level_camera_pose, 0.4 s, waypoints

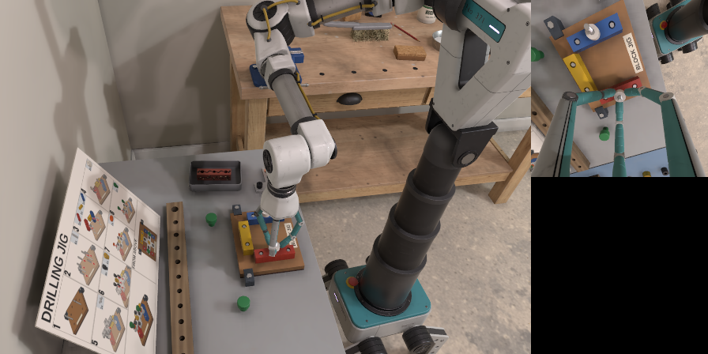R 69 875 625, 0 100 0, 75 0 -67, 17, tips 0 -15 199, 14 8 199, -12 7 199. Camera 944, 4 72 70, 100 -5 0
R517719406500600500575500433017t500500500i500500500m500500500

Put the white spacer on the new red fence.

R517722406500600500575500433002t500506498i492495498m509495497
